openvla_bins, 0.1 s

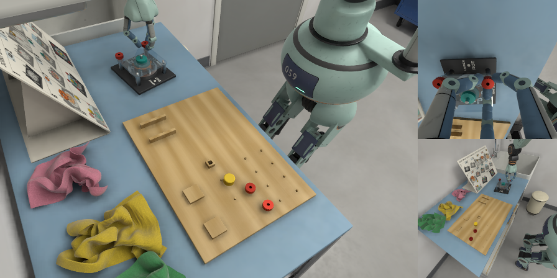R -197 -296 930, -6 63 77, 98 -10 16, 19, tips 0 -17 146, 16 8 146, -15 9 146. Base. Camera 606, 6 -64 -77

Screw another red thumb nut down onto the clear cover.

128 128 128 129 121 120 43 128 126 128 130 129 128 126 129 128 128 128 128
